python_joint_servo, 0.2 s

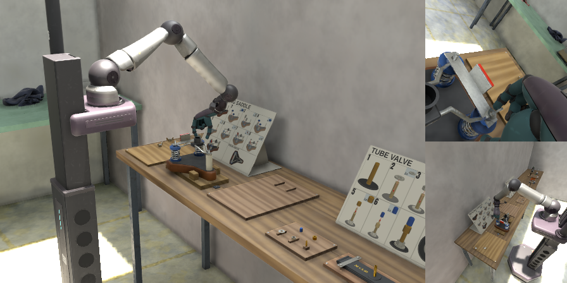R joints -11 69 -25 77 -123 -79 21, 516 53 144, -3 6 -100, -50 86 7, 25, tips 15 20 124, 16 75 126, 6 44 74, -10 40 66, -22 39 60. Torso joints 892. Base. Camera -670 -1841 867, 52 79 -32, 83 -55 -1
arm.servo_j([-0.184, 1.201, -0.443, 1.338, -2.145, -1.386, 0.373])
arm.gripper.move(0.025)
arm.move_thumb(0.015, 0.020, 0.124)
arm.move_index(0.016, 0.075, 0.126)
arm.move_middle(0.006, 0.044, 0.074)
arm.move_ring(-0.010, 0.040, 0.066)
arm.move_little(-0.022, 0.039, 0.060)
torso.move(0.892)
base.move(0.000, 0.000, 0.000)

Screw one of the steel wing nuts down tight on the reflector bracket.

arm.servo_j([-0.259, 1.205, -0.469, 1.308, -2.267, -1.394, 0.274])
arm.gripper.move(0.026)
arm.move_thumb(0.015, 0.019, 0.124)
arm.move_index(0.015, 0.077, 0.126)
arm.move_little(-0.021, 0.039, 0.059)
